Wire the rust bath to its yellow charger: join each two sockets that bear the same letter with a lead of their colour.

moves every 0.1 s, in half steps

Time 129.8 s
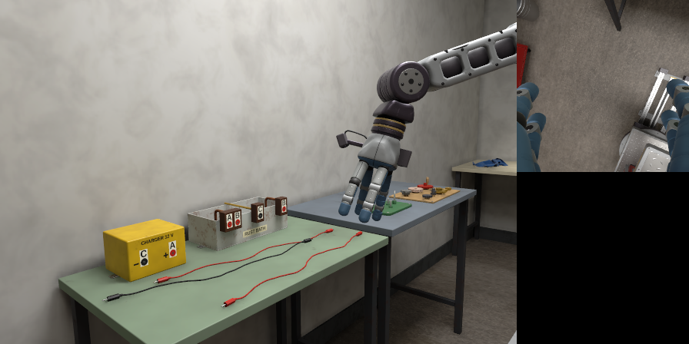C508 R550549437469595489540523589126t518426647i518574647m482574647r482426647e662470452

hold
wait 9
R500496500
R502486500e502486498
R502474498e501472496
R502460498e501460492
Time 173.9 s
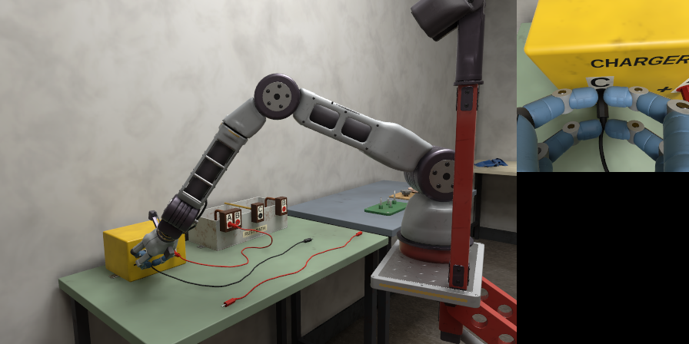C508 R420607533449569552572500570008t518487630i518511630m482510630r482490631e514491496

Rt500496501i500507501
Rt500500501i500502500m500502500r500498500
R507490493t500498500i500503500m500504500r500497500
R516478483500498500500t500498500i500502500r500497500
R530474471500486500500
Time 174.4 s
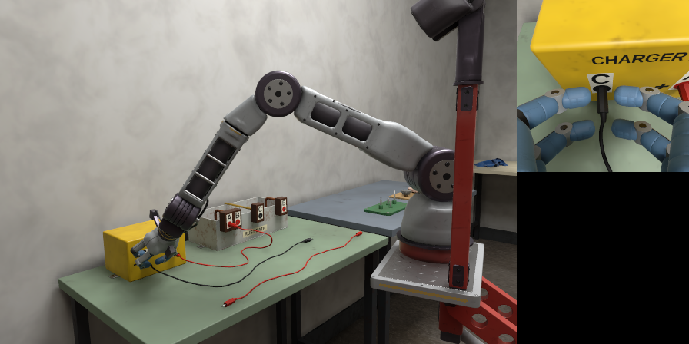C508 R421604531449569552571500570021t518482630i518519631m482517631r482484630e515488495

R545480463500472498500
R554488457500462498500
R558494454500458498500t500501500i500499500
R558502458500454498500
R559504460500454498500
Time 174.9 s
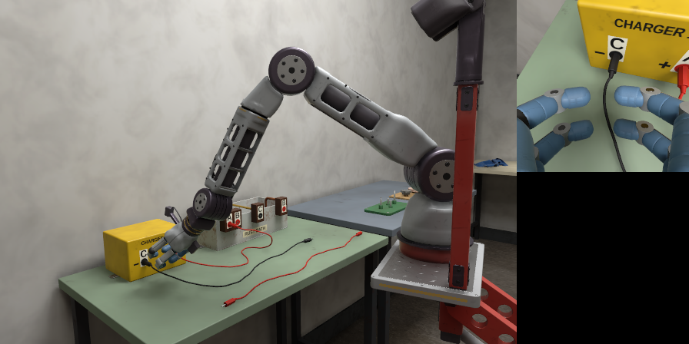C508 R434601520436569533545500589021t518482631i518518631m482518631r482482630e523476496

R559506460499452496500
R562506458499450496500
R566506459500448498500
R568508459500444498500
R570506459500444498500
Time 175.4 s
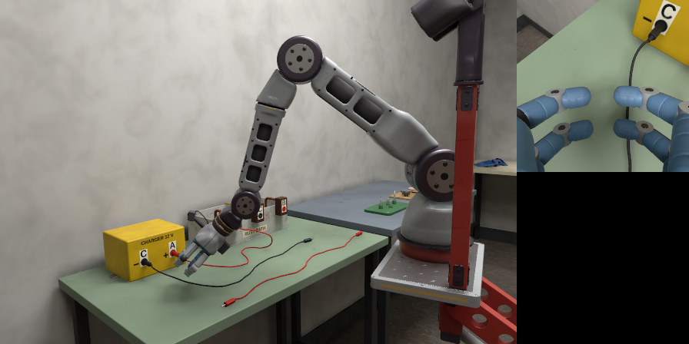C508 R451603508430571501501499600020t518482631i518518631m482518631r482482630e529469502

R570508459500444498500
R571508461500442498500
R571510462500442498500
R571510464500444500500
R569514465500444500500
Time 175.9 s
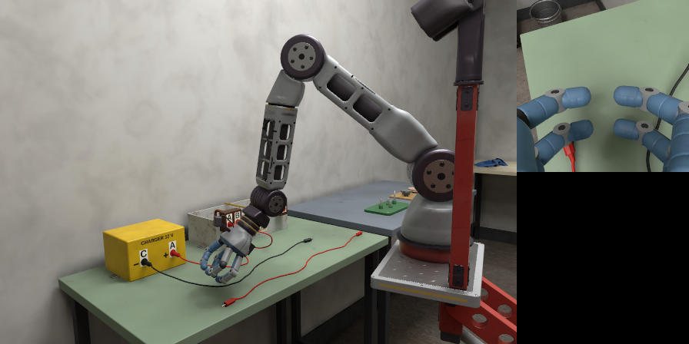C508 R470605497438572468454500589020t518482631i518518631m482518631r482482630e532467511

R564520470500446498500
R551528476500454498500
R536534484500468500500
R519536491500482500500
R507528495500492500500
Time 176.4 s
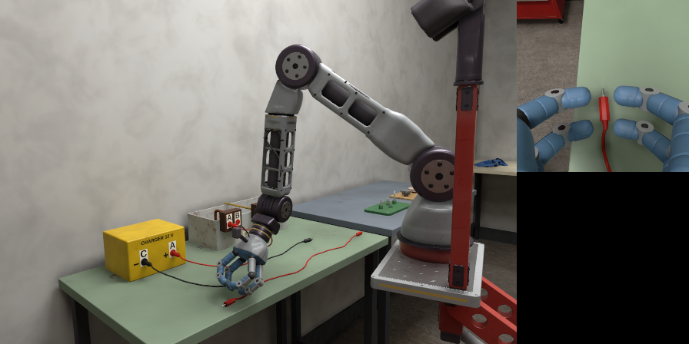C508 R483612490453572449427501568020t518482631i518518631m482518631r482482630e529473517

R502514498
hold
R500500500
hold
R498504500500498500500
R494506503500496500500
